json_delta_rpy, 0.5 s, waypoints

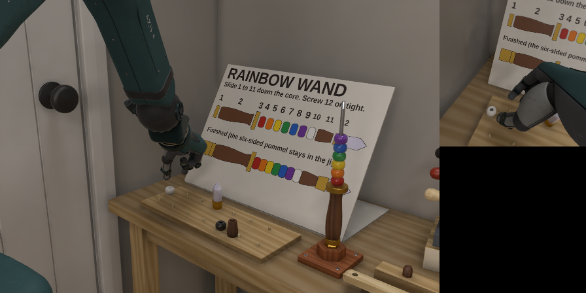R 730 71 74, 25 43 -87, 86 -50 0, 17, tips 16 24 124, 15 69 126, 6 44 75. Camera -128 -325 434, 90 32 -31, 33 -94 0

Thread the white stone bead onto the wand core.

{"arm": {"position": {"x": 10.9, "y": 29.1, "z": -23.1}, "rotation": {"roll": 0.2, "pitch": -0.3, "yaw": 2.4}, "thumb": {"thumb_x": -0.1, "thumb_y": 0.1, "thumb_z": 0.0}, "index": {"index_x": -0.1, "index_y": -0.3, "index_z": 0.0}, "middle": {"middle_x": -0.1, "middle_y": 0.1, "middle_z": 0.2}}}
